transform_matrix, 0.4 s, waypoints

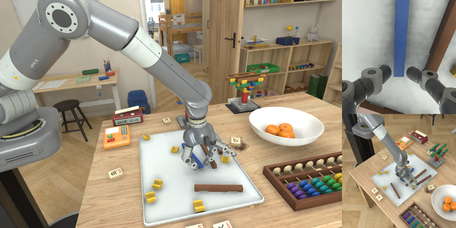R 608 -245 37, 6 -1 -100, 99 -9 6, 22, tips 0 -24 176, 30 125 157, 0 21 178, -30 124 157. Base. Camera 276 -743 552, 37 81 -45, 89 -44 -7
matrix: 0.085 0.995 0.060 0.608 0.996 -0.085 -0.007 -0.245 -0.001 0.060 -0.998 0.037; gripper: 0.022; thumb: 0.000 -0.024 0.176; index: 0.030 0.125 0.157; middle: 0.000 0.021 0.178; ring: -0.030 0.124 0.157
base: 0.000 0.000 0.000

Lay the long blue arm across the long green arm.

matrix: 0.086 0.994 0.062 0.609 0.996 -0.085 -0.007 -0.245 -0.002 0.063 -0.998 0.032; gripper: 0.000; thumb: 0.000 -0.017 0.176; middle: 0.000 0.013 0.178; ring: -0.030 0.125 0.157
